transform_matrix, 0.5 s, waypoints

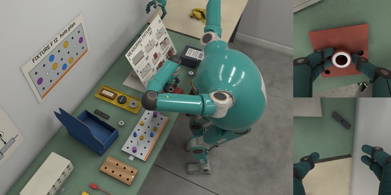R 433 -527 196, 28 -11 -95, 90 -32 31, 82, tips 0 -54 146, 12 45 147, -12 45 147. L 301 -12 31, 1 0 -100, -71 -71 -1, 31, tips 0 25 146, 12 -23 147, -12 -24 147. Base. Camera 357 1015 1272, 5 -61 -79, -100 -8 -1
right matrix: 0.339 0.897 0.283 0.433 0.941 -0.319 -0.115 -0.527 -0.013 0.305 -0.952 0.196; gripper: 0.082; thumb: 0.000 -0.054 0.146; index: 0.012 0.045 0.147; middle: -0.012 0.045 0.147
left matrix: 0.706 -0.708 0.007 0.301 -0.708 -0.706 0.004 -0.012 0.002 -0.008 -1.000 0.031; gripper: 0.031; thumb: 0.000 0.025 0.146; index: 0.012 -0.023 0.147; middle: -0.012 -0.024 0.147
base: 0.000 0.000 0.000

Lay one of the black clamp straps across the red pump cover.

right matrix: 0.082 0.974 0.209 0.439 0.997 -0.078 -0.025 -0.532 -0.008 0.211 -0.978 0.156; gripper: 0.047; thumb: 0.000 -0.037 0.146; index: 0.012 0.027 0.147; middle: -0.012 0.027 0.147
left matrix: 0.705 -0.709 0.005 0.301 -0.709 -0.705 0.006 -0.012 -0.001 -0.008 -1.000 0.041; gripper: 0.014; thumb: 0.000 0.007 0.140; index: 0.012 -0.009 0.142; middle: -0.012 -0.011 0.143
